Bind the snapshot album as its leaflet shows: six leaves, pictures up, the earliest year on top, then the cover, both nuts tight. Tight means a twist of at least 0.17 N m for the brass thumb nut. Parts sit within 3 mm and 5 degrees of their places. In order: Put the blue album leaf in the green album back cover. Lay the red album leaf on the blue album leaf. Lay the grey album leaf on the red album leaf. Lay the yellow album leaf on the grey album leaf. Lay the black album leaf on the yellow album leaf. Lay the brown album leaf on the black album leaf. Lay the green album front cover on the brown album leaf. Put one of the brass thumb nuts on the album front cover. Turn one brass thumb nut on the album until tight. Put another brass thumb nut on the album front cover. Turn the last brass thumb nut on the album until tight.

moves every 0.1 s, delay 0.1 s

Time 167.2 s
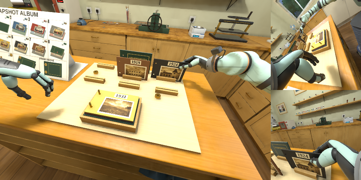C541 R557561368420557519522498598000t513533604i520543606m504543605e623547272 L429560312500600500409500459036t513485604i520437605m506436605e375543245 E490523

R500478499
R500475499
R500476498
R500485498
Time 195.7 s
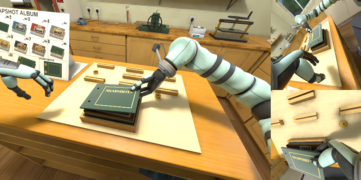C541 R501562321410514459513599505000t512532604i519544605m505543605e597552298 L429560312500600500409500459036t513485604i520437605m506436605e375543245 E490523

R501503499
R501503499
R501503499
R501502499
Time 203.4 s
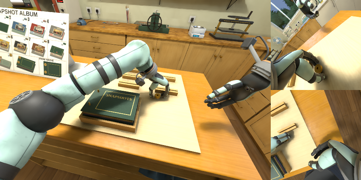C541 R556554307409541488541591504013t513525604i520550606m506551605e626523247 L527580336500600500401500488036t513485604i520437605m506436605e450550289 E490523

Ri500494500m500494500
Rt500504500i500495499m500495499
Rt500504500 Lt500497500i500503500m500503500
Rt500504500i500498500m500498500 Lt500495500i500505500m500505500
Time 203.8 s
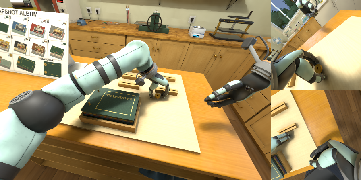C541 R556554307409541488541591504003t513529604i520544606m506544605e626523247 L527580336500600500401500488036t513485604i520437605m506436605e450550289 E490523

Rt500504500 Li500505500m500505500
Rt500504500 Lt500496500i500505500m500505500
Rt500504500 Lt500496500i500505500m500505500
Rt500502499i499498499m500499499 Lt500496500i500505500m500505500
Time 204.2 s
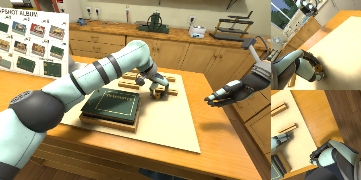C541 R556554307409541488541591505000t513533604i520542606m506542606e626523247 L527580336500600500401500488026t513480604i520442605m506442605e450550289 E490523

Rt501507498i499496499m499496498 Lt500496500i500506500m500505500
Lt499496500i500506500m500505500
Rt500503499i499498499m500498499 Lt499500500i500502500m500501500
Ri499498499 Lt500493498i500502498m500503498
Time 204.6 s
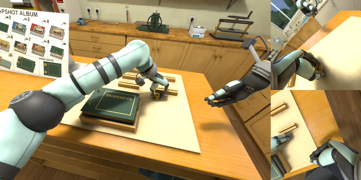C541 R556554307409541488541591505000t513535604i520541605m505541605e626523247 L527580336500600500401500488018t513477605i520448606m506446606e450550289 E490523

Rt500503499 L499499499t501486496i499505498m499505497
Lt502482494i499507497m499507496
Lt502484495
Li499508498m500508497
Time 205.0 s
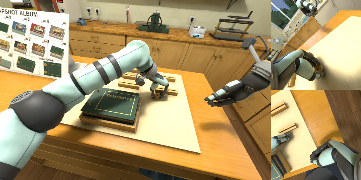C541 R556554307409541488541591504000t513534604i520541605m506541605e626523247 L527580336500600500401500488016t513476604i520448605m505446605e450550289 E490523

hold
hold
hold
hold
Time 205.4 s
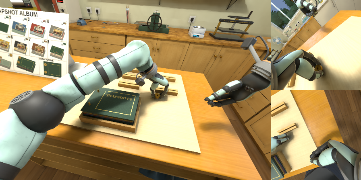C541 R556554307409541488541591505000t513534604i520541605m506541605e626523247 L527580336500600500401500488015t513475604i520449605m505447605e450550289 E490523

hold
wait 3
L498488498500497500500
L498478498500494500500
R499498498 L497475498500489500500
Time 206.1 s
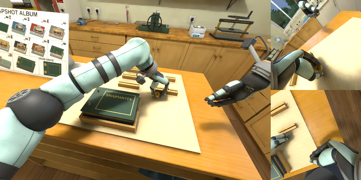C541 R556554307409541488541591504000t513534604i520541605m506541605e626522247 L527575336500600500401500484015t513475604i520449605m505447605e449547289 E490523

L496476498500484500500
L495476497500482500500
R497499499 L494477498500481499500
R487499500501501499500 L493477498500482499500
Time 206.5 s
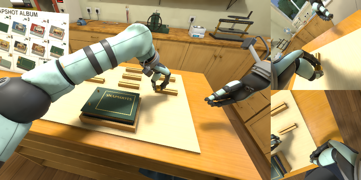C541 R556554307409541488541591504000t513534604i520541605m506541605e626523247 L526567336500600500408500461015t513475604i520449605m505447605e446542289 E490523

R475500501501502497500 L489479497500482500500
R462501503500502496500 L479483495500482500500
R453501504500502495500 L468487494500483500500
R448501504501502495500 L457493492499485500500e461487492
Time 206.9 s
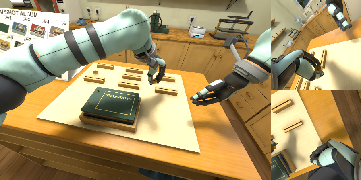C541 R541556309412546491546589504000t513534604i520541605m506541605e623534266 L517559334500600500424500435015t513475604i520449605m505447605e434532287 E490523

R446501504501503495500 L449497490499486500500
R446500503501503494500 L446498489500486501500
R447500503501503494500 L446498489500486501500
R448501504501503495500 L447498490499486500500
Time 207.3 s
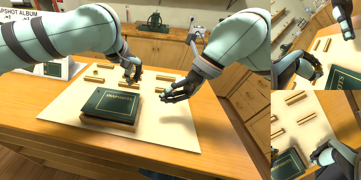C541 R518557311416554495554584502000t513534604i520541605m506541605e605539290 L494558330500600501440501420015t513475604i520449605m505447605e414528280 E490523

R448502504501502495500 L448498490499486500500
R450503504501502495500 L450499491499487501500
R456505504501503496500 L455500492499489501500
R472511502501502498500 L470502494499492501500
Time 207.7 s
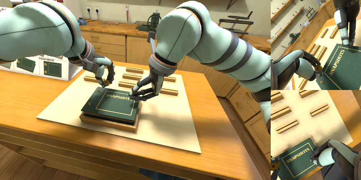C541 R496559313421561498561579501000t513534604i520541605m506541605e584537303 L473558327501600500458501409015t513475604i520449605m505447605e398527270 E490523

R489516500 L486505496499496501500
R499514500 L497506498
R502508500 L501506499
R501505500500500500500
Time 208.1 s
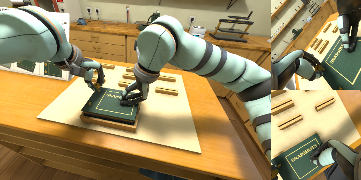C541 R493565314421561499561579501000t513534604i520541605m506541605e581540304 L469561326500600499461500408015t513475604i520449605m505447605e395528268 E490523

R500504499
hold
hold
hold
hold
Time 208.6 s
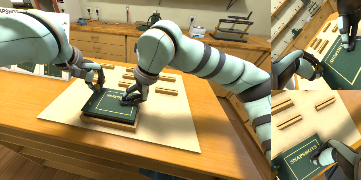C541 R493566314421562499562579501000t513534605i520541605m505538604e581541304 L469562326500600499461499408015t513475604i520449605m505447605e395528268 E490523

Li498508497
Rt500503499m500502501 L501498500
hold
hold
Rm500502501
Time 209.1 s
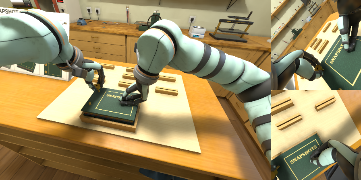C541 R493566314421562499562579501000t513533605i520541605m505538604e581541304 L469562326500600499461499408015t513475604i520449605m505447605e396528268 E490523

hold
L500499499
L501500499
L502502500
L502502500
L501501499
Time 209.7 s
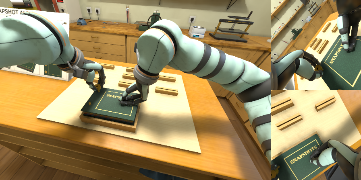C541 R493566314421562499562579501000t513533605i520541605m505538604e581541304 L470562327500600499461499408015t513475604i520449605m505447605e396528269 E490523

Rm500503501 L500501499
L499502499
L499503499
L500503499
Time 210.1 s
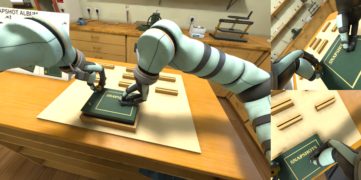C541 R493566314421562499562579501000t513533605i520541605m505538604e581541304 L470564327500600499461499408015t513475604i520449605m505447605e396529269 E490523

Rt501503498
R500501499
hold
hold
L500500499500512500500t501488497i499506498m500505499
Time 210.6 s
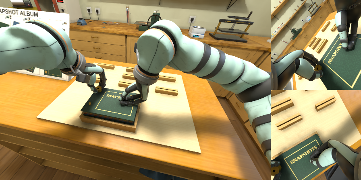C541 R493566314421562499562579501000t513533604i520541605m505538604e581541304 L470565327500600500461500408015t514476604i520449605m505447605e396529269 E490523

Rt500504499 L500500499500525500500t500496499i500502499m500502499
L499499499500529500500t500501500i500499500m500499500
L500499499500527500500t500501500i500499500m500499500
L500500500500517499500t500502500i500499500m500498500
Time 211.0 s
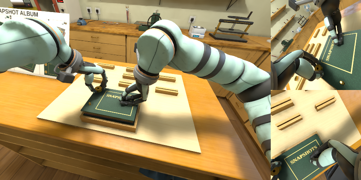C541 R493566314421562499562579501000t513533604i520541605m505538604e581541304 L470565327500600500428499430019t514477604i520447605m505446605e394536270 E490523

L500499500t499502500i500498500m500497500
L500499499500501500500t499505500i500493500m500495500
Lt498505500i500493500m500495500
L496498502t499503500
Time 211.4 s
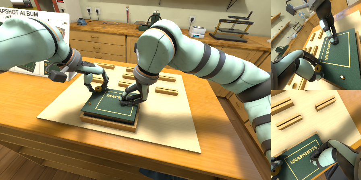C541 R493566314421562499562579501000t513533604i520541605m505538604e581541304 L470565327500600500425500434028t514482605i520442605m505441605e394537270 E490523

L493497503501500500500t499500500
L495497502
Rm500502501
hold
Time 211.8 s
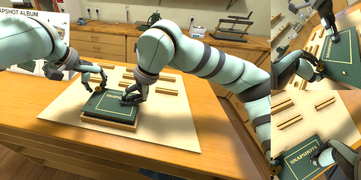C541 R493566314421562499562579501000t513533604i520541605m505538604e581541304 L468565328500600500425500434030t513482605i520439605m505439605e393537269 E490523

hold
L500499501
L497499502
L489499500
L484498497
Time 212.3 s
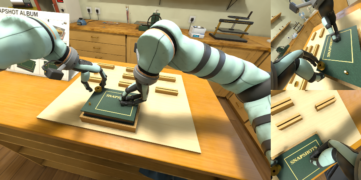C541 R493566314421562499562579501000t513533604i520541605m505538604e581541304 L465565329500600500425500434030t513482605i520439605m505439605e392537268 E490523

L495499493
L508499490
L514499487i500504500
L514499484i501507499
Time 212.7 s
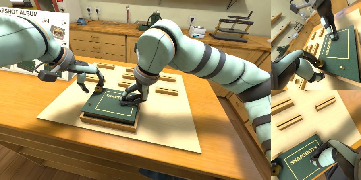C541 R493566314421562499562579501000t513533604i520541605m505537604e581540304 L466565326500600501425500434033t513482605i519434606m505439605e391537267 E490523

L511498483i501508499
L510499484i500506499
L513499500i500501500m501507499
L516498517i500498500m500507499
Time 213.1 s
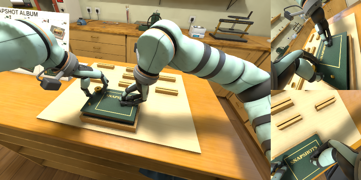C541 R493566314421562499562579501000t513533604i520541605m505538604e581541304 L472565322500600501425500434029t513482605i520442605m506438605e393536269 E490523

L506499520m500502500
L492500514m500499500
L487499513
L487499513
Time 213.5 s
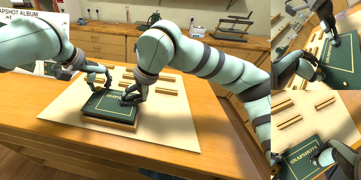C541 R493566314421562499562579501000t513533604i520541605m505538604e581541304 L471565329500600500425500434032t517485605i520440605m506440605e396537271 E490523

L482499503t495496499
L477499491
L489499486t500499500
L506499487
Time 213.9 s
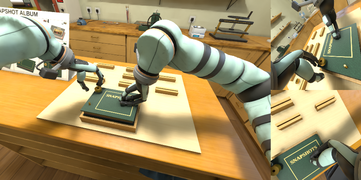C541 R493566314421562499562579501000t513533604i520541605m505537604e581541304 L464565328500600501425501434031t512482604i520438605m506439605e392538268 E490523

L514499487
L515499484i501506500
L512498482i501507500
L510499484i500505500m500505499
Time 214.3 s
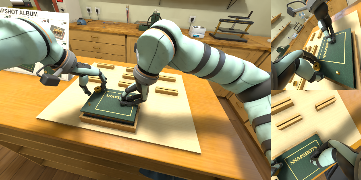C541 R493566314421562499562579501000t513533604i520541605m505537603e581540304 L468565323500600501425500434033t513482605i520438605m505434606e391537267 E490523

L513499501i500501500m500507499
L516499518i500499500m500507499
L506499520m500501500
L493499514
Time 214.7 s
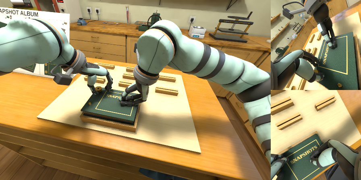C541 R493566314421562499562579501000t513533604i520541605m505537603e581541304 L473565327500600500425500434030t514482605i520440605m505441605e396537271 E490523

L488499512
L487499513t494498500m500499500
L481499504t494496499
L477499491t496496499
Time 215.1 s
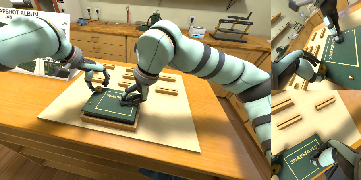C541 R493566314421562499562579501000t513533604i520541605m505538604e581541304 L468565331500600500425500434032t513484605i520440605m505440605e396538271 E490523

L490499486t500499500
L507499487t501500500
L514499487
L514499484i501506499
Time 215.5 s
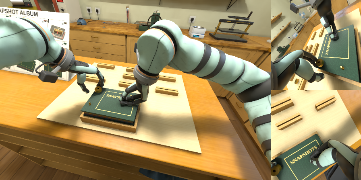C541 R493566314421562499562579501000t513533604i520541605m505537603e581541304 L466565326500600501425501434033t512482604i520434606m505439605e391538267 E490523

L511498482i500507499
L510499484
L514499501i500501500m500508498
L516499518i500499500m500507498
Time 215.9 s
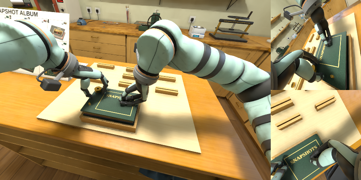C541 R493566314421562499562579501000t513533604i520541605m505538604e581541304 L472565322500600501425500434030t512482604i520441605m505439605e393537269 E490523

L506499520m500501500
L493499514
L488499513
L487499514t495498500
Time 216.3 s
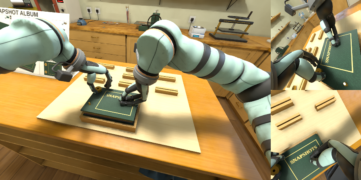C541 R493566314421562499562579501000t513533604i520541605m505537604e581541304 L471565328500600500425500434033t517485605i520440605m505440605e396538272 E490523

L481499503t494495499
L477499490
L490498486t500499500
L506498488
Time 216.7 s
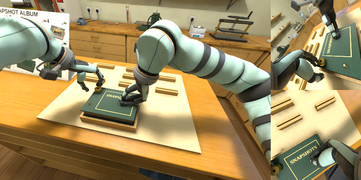C541 R493566314421562499562579501000t513533604i520541605m505537604e581541304 L464565328500600501425501434030t511481604i520438605m505440605e392539268 E490523

L514499487
L515499484i501506500
L511498482i501507500e502493500
L510499484i500505500e501495500
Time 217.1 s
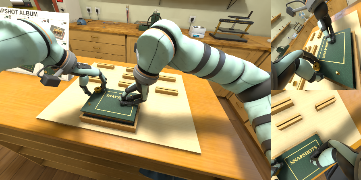C541 R493566314421562499562579501000t513533604i520541605m505537603e581540304 L469565322500600501425500434033t512482605i520440605m505433606e391536267 E490523

L514499501i500501500m501507499
L516499518i500499500m500506499
L505499520m500501500
L492499514
